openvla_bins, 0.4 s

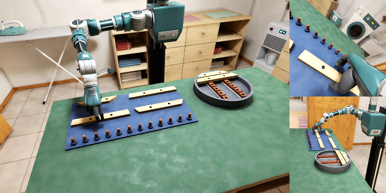R -213 81 797, 4 80 60, 24 58 -78, 56, tips 15 12 125, 24 82 126, 6 82 125, -10 40 66, -21 39 60. Base. Camera 586, -4 -79 -61

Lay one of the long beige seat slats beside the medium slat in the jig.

128 138 135 130 127 129 112 127 132 128 128 122 128 128 123 128 128 128 128 128 128 128 128 128 128
